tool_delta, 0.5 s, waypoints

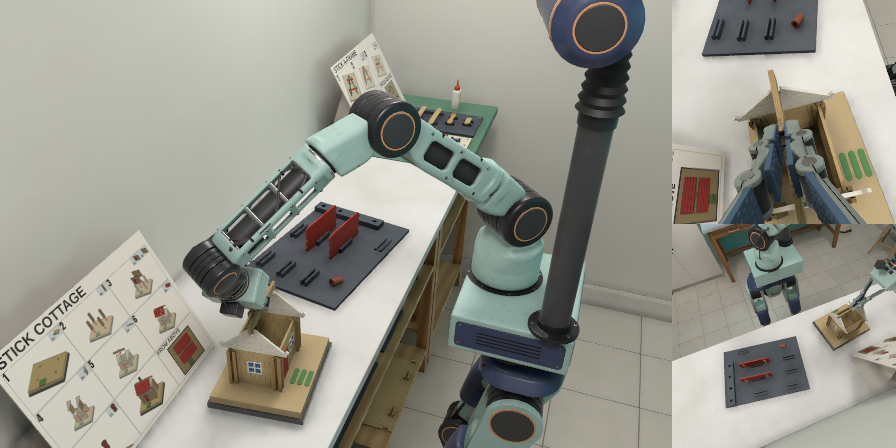R -146 824 1046, 16 75 65, 97 0 -23, 5. Base. Camera 1023, 0 53 85, 100 0 0

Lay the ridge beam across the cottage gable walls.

R492500509500500500495 B500500500
